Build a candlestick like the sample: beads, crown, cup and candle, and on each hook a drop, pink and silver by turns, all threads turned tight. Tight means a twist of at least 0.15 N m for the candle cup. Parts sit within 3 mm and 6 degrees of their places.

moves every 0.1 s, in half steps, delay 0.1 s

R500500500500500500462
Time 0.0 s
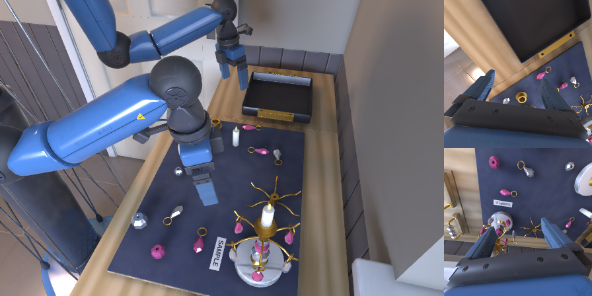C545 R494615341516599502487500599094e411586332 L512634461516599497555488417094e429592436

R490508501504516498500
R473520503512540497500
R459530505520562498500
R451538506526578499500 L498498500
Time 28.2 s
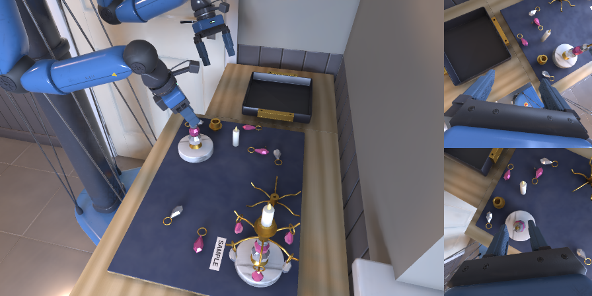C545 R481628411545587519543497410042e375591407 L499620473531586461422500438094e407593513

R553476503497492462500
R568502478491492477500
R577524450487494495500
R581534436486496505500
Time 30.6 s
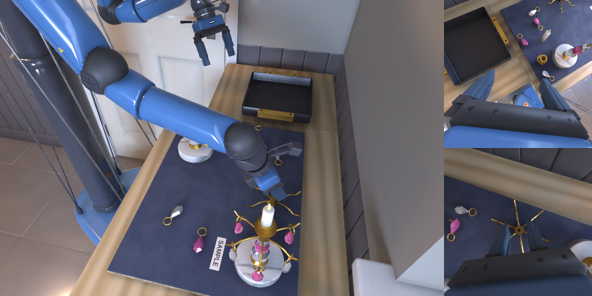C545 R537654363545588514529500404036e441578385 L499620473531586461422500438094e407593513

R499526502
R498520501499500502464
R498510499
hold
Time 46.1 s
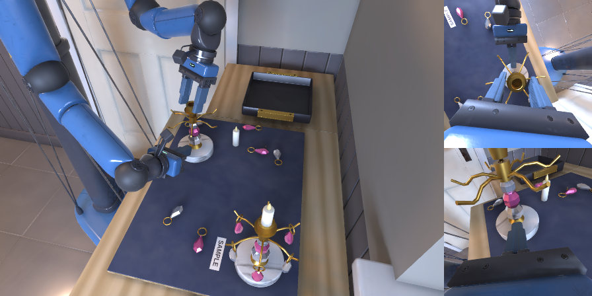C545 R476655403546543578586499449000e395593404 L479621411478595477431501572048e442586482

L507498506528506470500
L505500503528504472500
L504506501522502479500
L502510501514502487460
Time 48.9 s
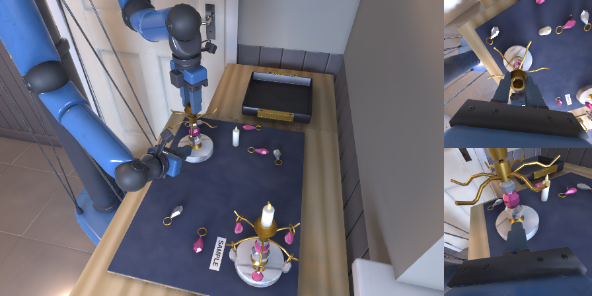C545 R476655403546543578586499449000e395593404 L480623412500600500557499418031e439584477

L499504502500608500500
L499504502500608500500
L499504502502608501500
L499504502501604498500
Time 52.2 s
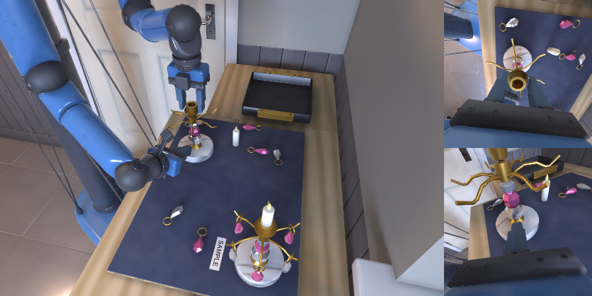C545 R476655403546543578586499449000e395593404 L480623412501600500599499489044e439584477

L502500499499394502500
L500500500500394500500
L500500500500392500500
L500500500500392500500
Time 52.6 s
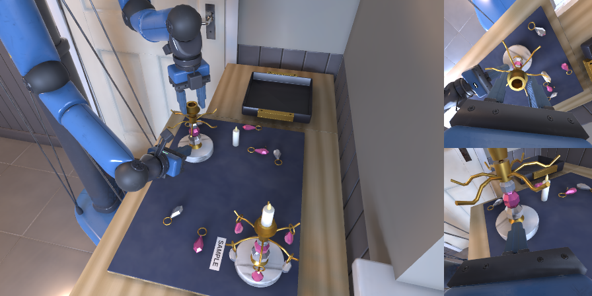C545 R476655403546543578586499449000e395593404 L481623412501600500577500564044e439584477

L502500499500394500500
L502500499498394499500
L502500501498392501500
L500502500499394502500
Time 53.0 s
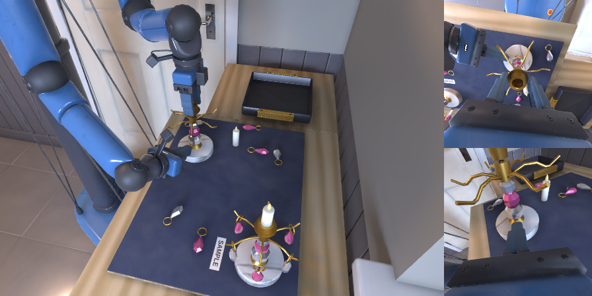C545 R476655403546543578586499449000e395593404 L481623412501600500507500600044e439584477

L501502498500394500500
L501500498500394500500
L502500501500394500500
L502500501500394500500
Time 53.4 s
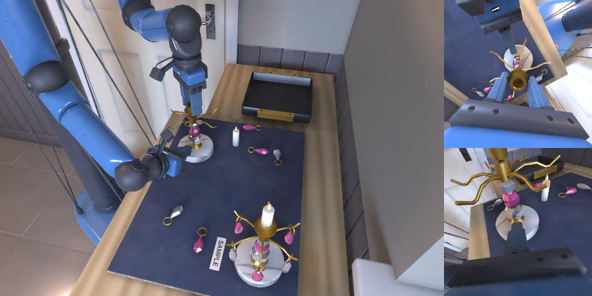C545 R476655403546543578586499449000e395593404 L481623412500600500433500574044e439584477

L501500498498392499500
L501500498498392499500
L502500501500398500500
L502500501500416500500
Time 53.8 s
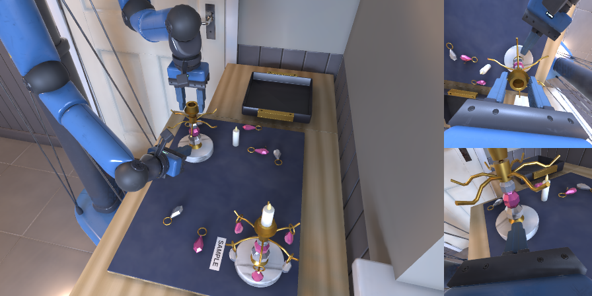C545 R476655403546543578586499449000e395593404 L481623412501600500401501512044e439584477

L501500498500440500460
L501502498500468500460
L502500501500490500460
L502500501
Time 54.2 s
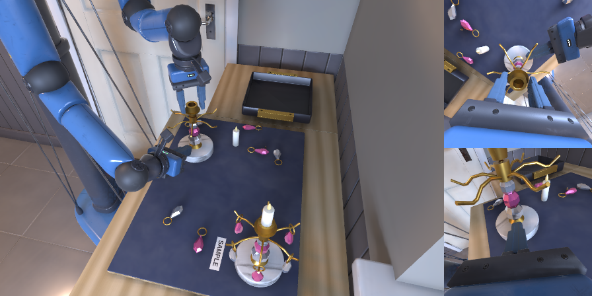C545 R476655403546543578586499449000e395593404 L481623412501600500406501465044e439584477

hold
L502502499500500500470
L504502499500508500500
L502502499500544500500
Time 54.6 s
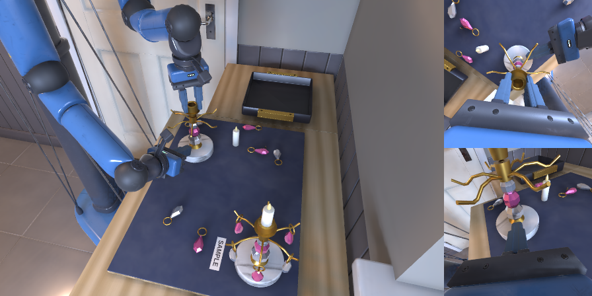C545 R476655403546543578586499449000e395593404 L480623412500600500406500466029e439584477

L502502499500584500500
L502504499500604500500
L502504499500606500500
L502504499500606500500
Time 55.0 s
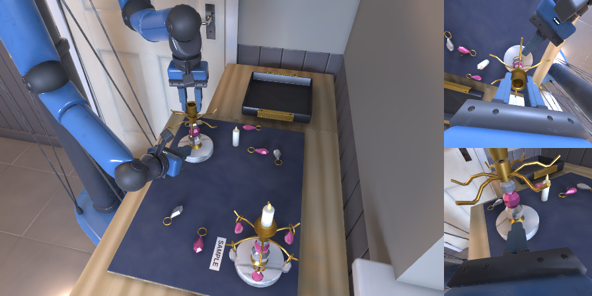C545 R476655403546543578586499449000e395593404 L480623412500600500404500527029e439584477

L502504499500606500500
L502504499501606498500
L502504501501608498500
L502504501501608498500
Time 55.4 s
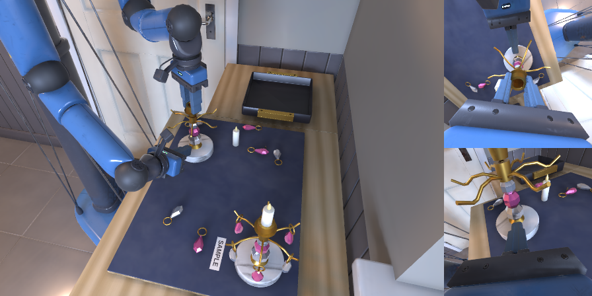C545 R476655403546543578586499449000e395593404 L480623412500600500453500588029e439584477

L502504501501606498500
L502504501501606498500
L502504501501608498500
L502504501501608498500
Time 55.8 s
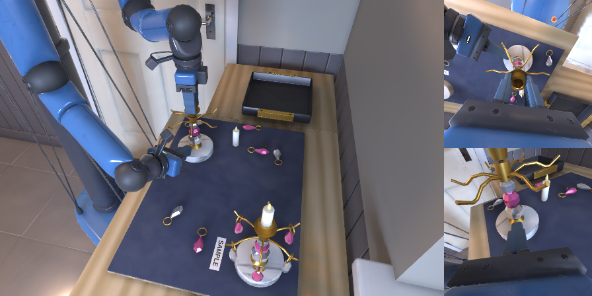C545 R476655403546543578586499449000e395593404 L481623412500600499532500595029e439584477

L502504501502606501500
L502504501502606501500
L502504501501606498500
L502504501501606498500
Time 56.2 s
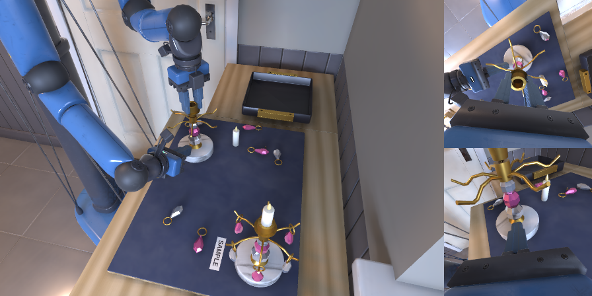C545 R476655403546543578586499449000e395593404 L480623412500600499590500543029e439584477

L502504501502608499500
L504504501502608499500
L504504501501606498500
L504504501501606498500
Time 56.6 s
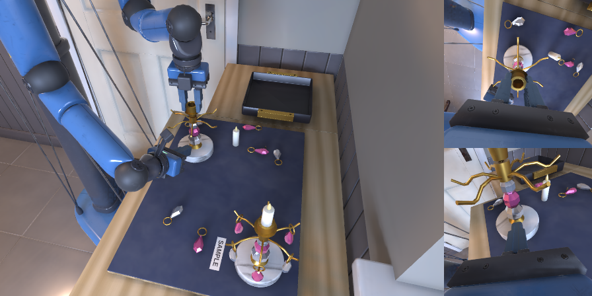C545 R476655403546543578586499449000e395593404 L480623412500600499593500464029e439584477

L504506501501606498500
L504506501501606498500
L504506501501606498500
L504506501501606498500
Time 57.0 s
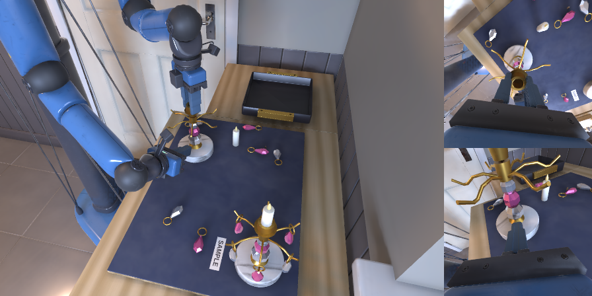C545 R476655403546543578586499449000e395593404 L480623412499600500538500408029e439584477

L504506501501606498500
L504506501499608498500
L504506499499604498500
L504506499501584498500
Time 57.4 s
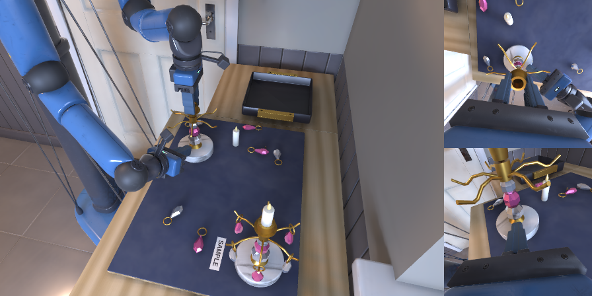C545 R476655403546543578586499449000e395593404 L480623412500600500460500408029e439584477

L504506499501560498515
L504506499499532498500
hold
L502504499500502500500
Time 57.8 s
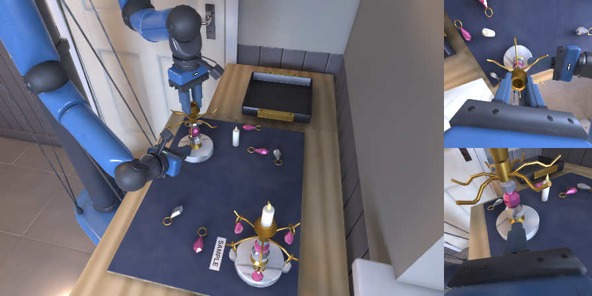C545 R476655403546543578586499449000e395593404 L480623412500600500429500429033e439584477

hold
hold
hold
hold
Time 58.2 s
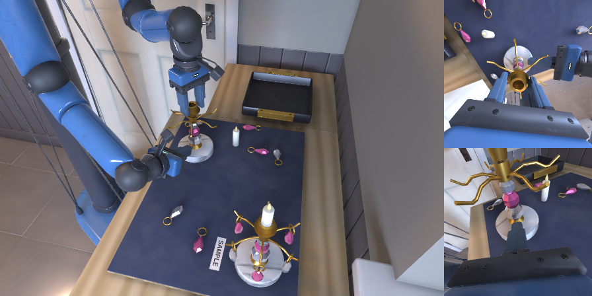C545 R476655403546543578586499449000e395593404 L481624412500600500429500430044e439584477

L502500501500454500500
L502500501500410500500
L502500501500396500500
L501498498500394500500
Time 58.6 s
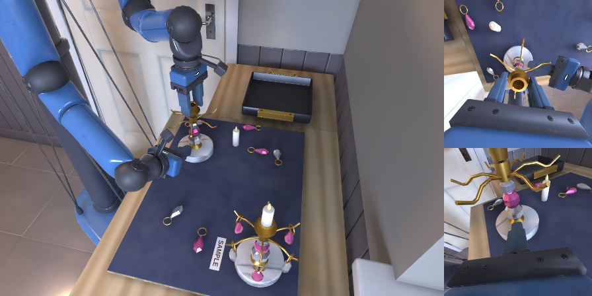C545 R476655403546543578586499449000e395593404 L481624412500600500464500407044e439584477

L501498498500392500500
L501500498500392500500
L502502501500394500500
L502500501500394500500
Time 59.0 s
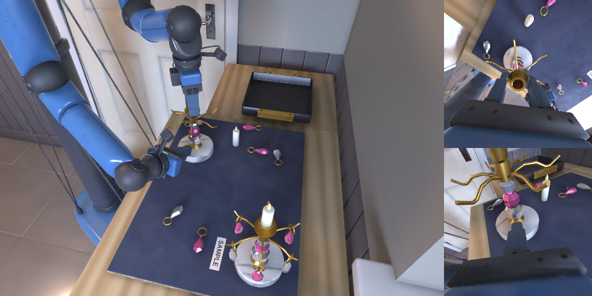C545 R476655403546543578586499449000e395593404 L481624412501600500543500410044e439584477

L502500501500394500500
L501500498498392499500
L501500498498392499500
L502500501499394502500
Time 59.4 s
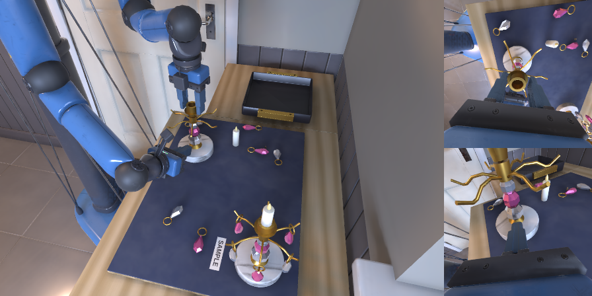C545 R476655403546543578586499449000e395593404 L481623412501600500595499469044e439584477

L502502501499394502500
L501502498500394500500
L501500498500394500500
L502500499500392500500
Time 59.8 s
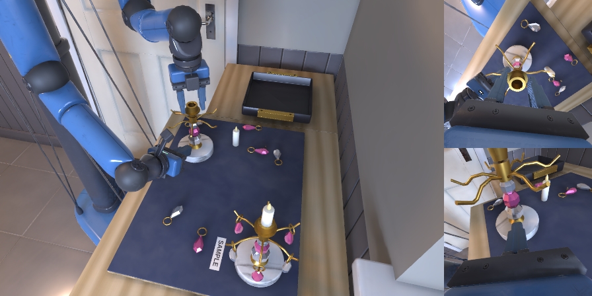C545 R476655403546543578586499449000e395593404 L481624412501600500593499538044e439584477

L502500501499392502500
L500500500498394501500
L500500500498394499500
L500500500500394500500
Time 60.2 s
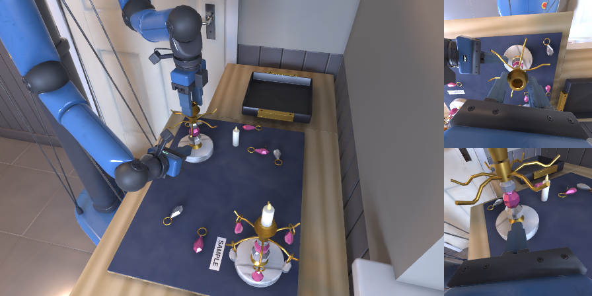C545 R476655403546543578586499449000e395593404 L481624412500600499527500596044e439584477

L502500499500394500500
L502500499500392500500
L501502498500394500500
L501502498499394502500
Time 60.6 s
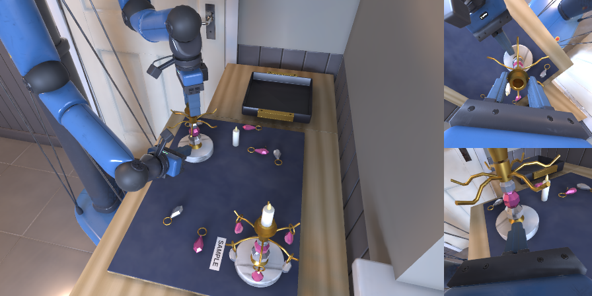C545 R476655403546543578586499449000e395593404 L481623412501600500448500586044e439584477

L502500501498394499500
L502500501498394499500
L500500500500392500500
L501500498500396500500
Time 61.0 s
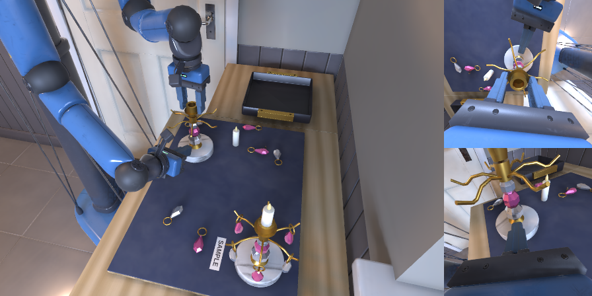C545 R476655403546543578586499449000e395593404 L481624412501600500403501522044e439584477

L501500498500416500500
L502500501500440500460
L502500501500468500460
L502500499500490500460
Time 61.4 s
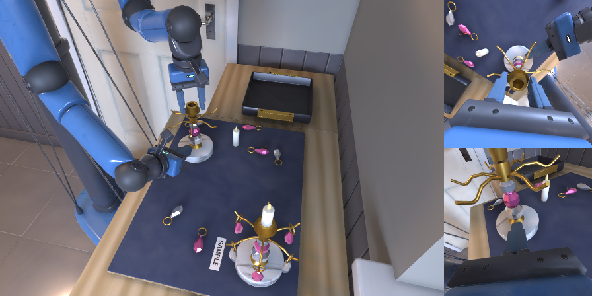C545 R476655403546543578586499449000e395593404 L481623412501600500406501467044e439584477

hold
hold
L502502501500500500468
L502502501500506500500
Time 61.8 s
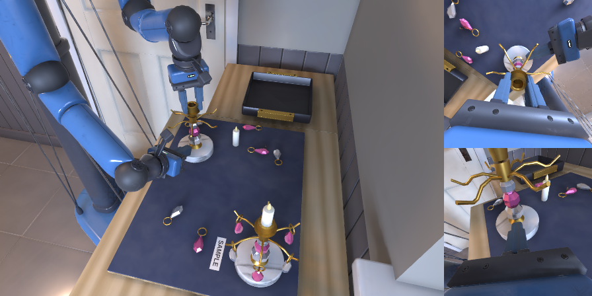C545 R476655403546543578586499449000e395593404 L480623412500600500406500465031e439584477

L502502501500544500500
L502502501500586500500
L502504501500604500500
L502504501500606500500
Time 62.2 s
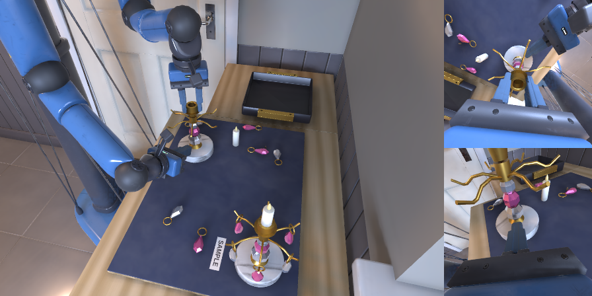C545 R476655403546543578586499449000e395593404 L480623412500600500400500508031e439584477

L504504501500606500500
L504504501500606500500
L504504501501606498500
L504504501501606498500
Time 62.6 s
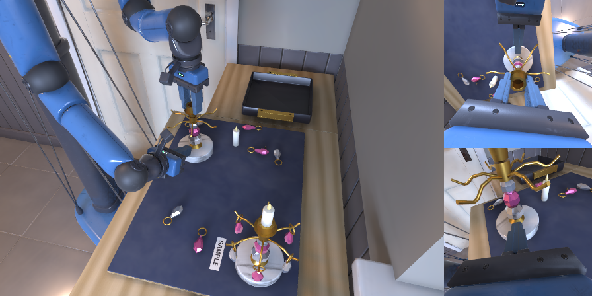C545 R476655403546543578586499449000e395593404 L480624412500600499437500577031e439584477

L504504501501606498500
L504504501501606498500
L504504501501608498500
L504504501501608498500
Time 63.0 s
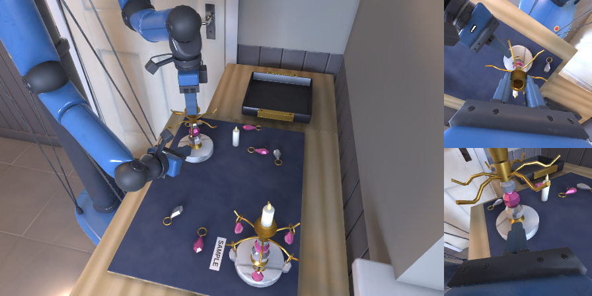C545 R476655403546543578586499449000e395593404 L480624412500600499502501600031e439584477

L504504501502606499500
L504504501502606499500
L504504501502608499500
L504504501502606499500
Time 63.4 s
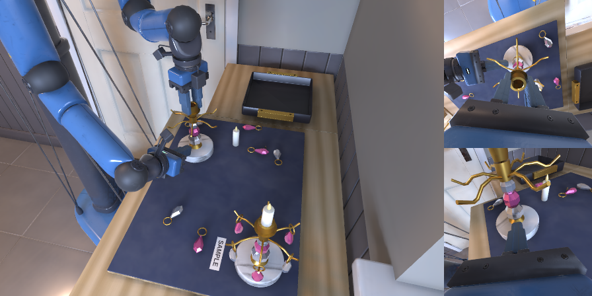C545 R476655403546543578586499449000e395593404 L480624412500600499580500560031e439584477

L504504499501606498500
L502504499501606498500
L502504499501606498500
L502504501501608498500
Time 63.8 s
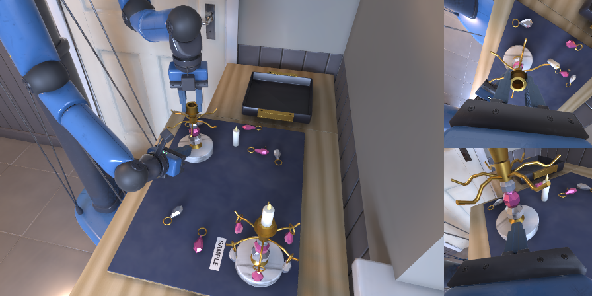C545 R476655403546543578586499449000e395593404 L480624412500600499599500484031e439584477

L502504501501608498500
L502504501501606498500
L502504501501606498500
L502506501501606498500
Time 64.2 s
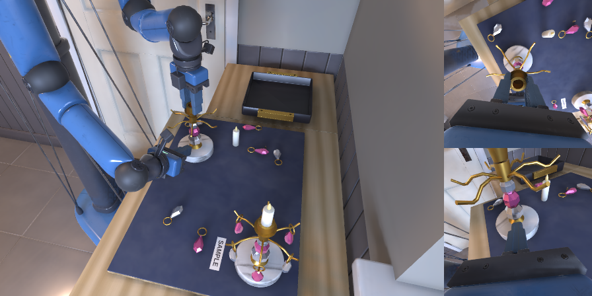C545 R476655403546543578586499449000e395593404 L480624412500600500564500423031e439584477

L502506501501608498500
L502506501501608498500
L502506501501606498500
L502506501501602498500
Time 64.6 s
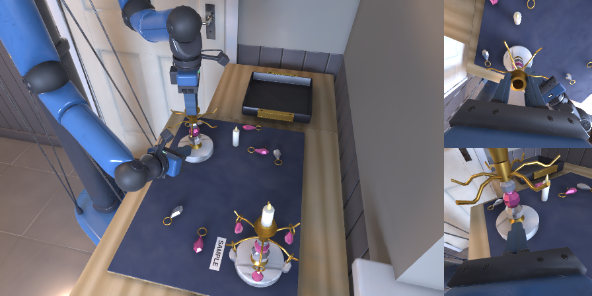C545 R476655403546543578586499449000e395593404 L480624412500600500479500402031e439584477

L502506501500586500500
L502506501500562500513
L502504501500532500500
L502504501500510500500
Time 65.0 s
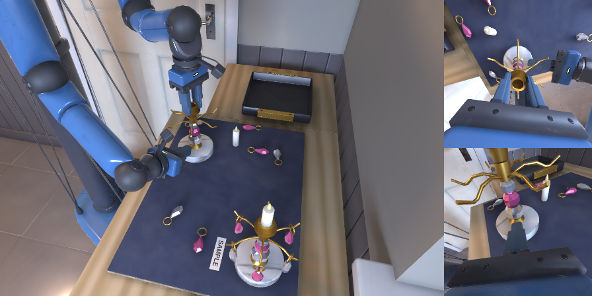C545 R476655403546543578586499449000e395593404 L480624412500600499430500429031e439584477

hold
hold
hold
hold
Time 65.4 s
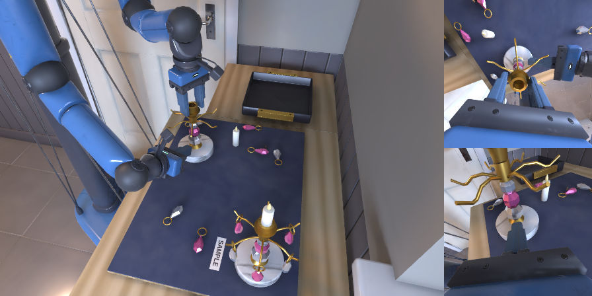C545 R476655403546543578586499449000e395593404 L481624412500600499429500430044e439585477

hold
L502500499500456500500
L502500499500410500500
L501500498500394500500
L500500500500394500500
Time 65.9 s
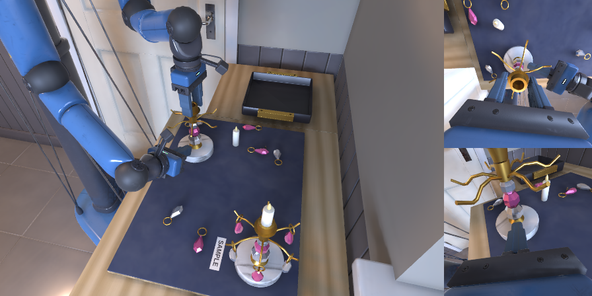C545 R476655403546543578586499449000e395593404 L481624412501600500465500406044e439584477

L502500501500394500500
L502500501499392502500
L501500498499392502500
L501500498500394500500
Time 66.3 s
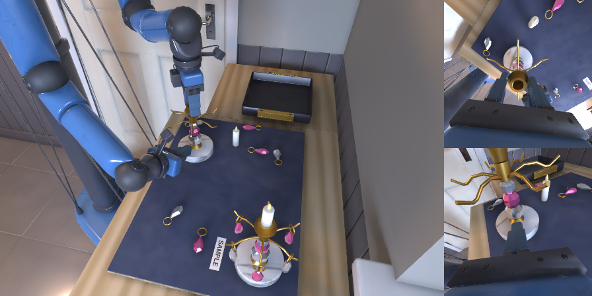C545 R476655403546543578586499449000e395593404 L481624412500600500552500415044e439584477

L501500498500394500500
L502500501500394500500
L502500501500394500500
L500500500500392500500
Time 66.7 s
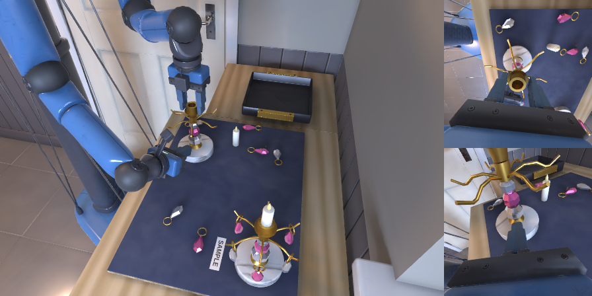C545 R476655403546543578586499449000e395593404 L481624412501600500598499478044e439584477

L501500498500392500500
L502502499498394499500
L502500499498394499500
L500500500499394502500
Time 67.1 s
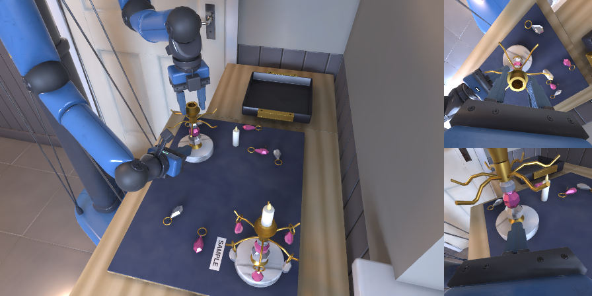C545 R476655403546543578586499449000e395593404 L481624412501600500588499547044e439584477

L500500500499394502500
L502502501500392500500
L502500499500394500500
L501500498498394499500
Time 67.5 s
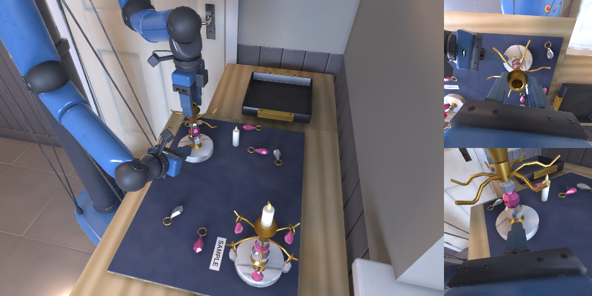C545 R476655403546543578586499449000e395593404 L481624412500600500517500599044e439584477

L501500498498394499500
L500500500499394502500
L502500501499392502500
L502502501500392500500
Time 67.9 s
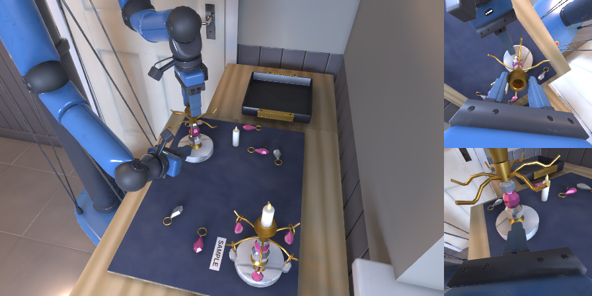C545 R476655403546543578586499449000e395593404 L481624412500600500449500586044e439584477

L501502498500394500500
L501500498500394500500
L502500499500394500500
L502500499498398499500
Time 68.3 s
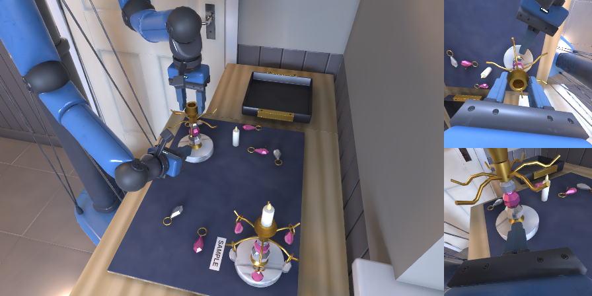C545 R476655403546543578586499449000e395593404 L481624412500600500401500512044e439584477

L500500500498416499500
L500500500500438500460
L501500498500468500460
L502500499500490500460
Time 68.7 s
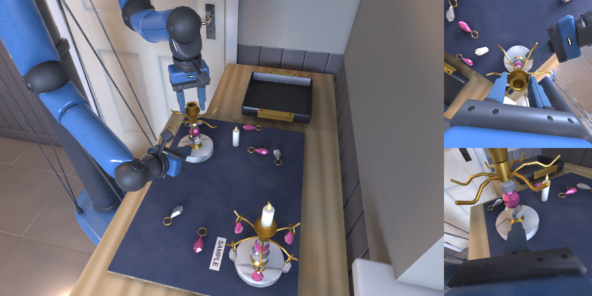C545 R476655403546543578586499449000e395593404 L481624412501600500406500467044e439584477

L502500501500498500460
hold
hold
L502500501500508500500
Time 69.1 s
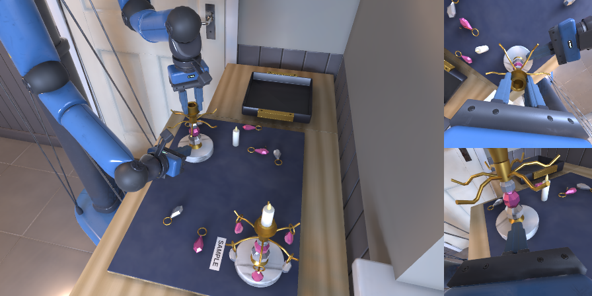C545 R476655403546543578586499449000e395593404 L480624412501600500406500465030e439584477

L502502501500546500500
L502502501502586501500
L502504501502604501500
L502504499500606500500
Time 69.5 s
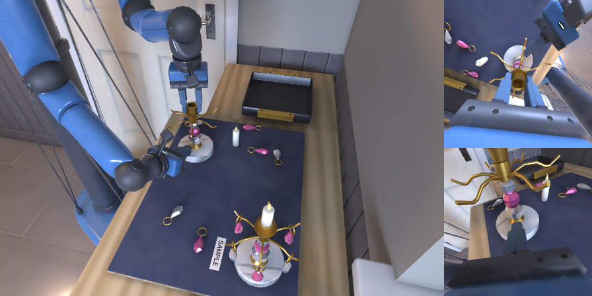C545 R476655403546543578586499449000e395593404 L480624412500600500400500508029e439584477

L502504499501606498500
L502504499501606498500
L502504499501606498500
L502504501501606498500
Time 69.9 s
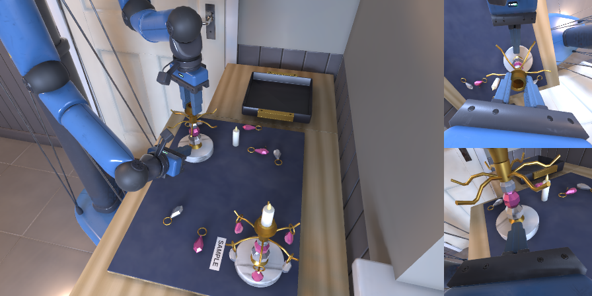C545 R476655403546543578586499449000e395593404 L481624412500600500436500577029e439584477

L502504501501608498500
L502504501501608498500
L502504501501608498500
L502504501501606498500
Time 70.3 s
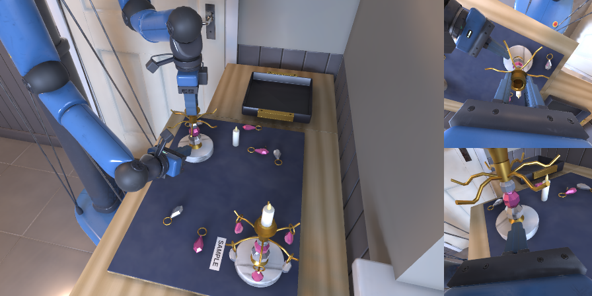C545 R476655403546543578586499449000e395593404 L481624412500600500522500598029e439584477

L502504501501606498500
L502504501501606498500
L502504501501608498500
L502504501501608498500
